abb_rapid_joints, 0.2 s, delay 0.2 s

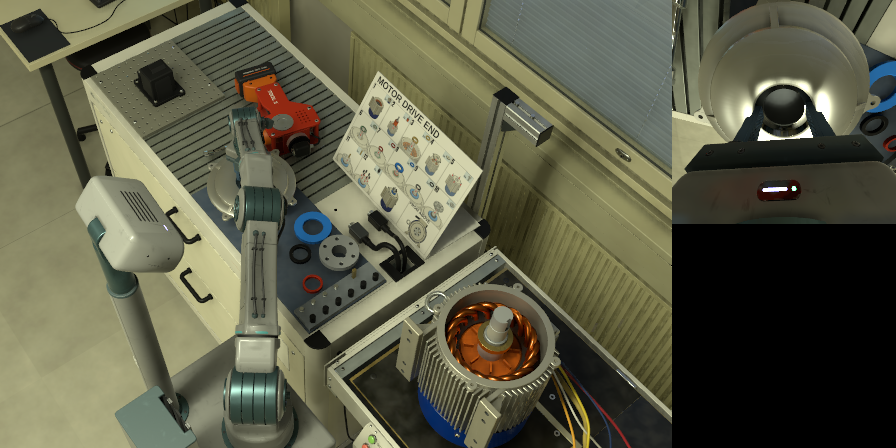R joints -50 63 15 49 -15 70 40, 447 576 94, 0 0 -100, 39 -92 0, 61. Torso joints 597. Base. Camera -273 -620 1798, 38 45 -81, 78 -63 2
MoveAbsJ [-50.1,62.9,15.3,49.2,-14.7,69.5,39.7], vmax, fine, tool0;
g_MoveTo 60.6;
Set_torso [596.5];
Set_base [0.0,0.0,0.0];

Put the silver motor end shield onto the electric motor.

MoveAbsJ [-43.9,49.6,14.8,64.1,-12.5,67.8,41.1], vmax, fine, tool0;
g_MoveTo 75.4;
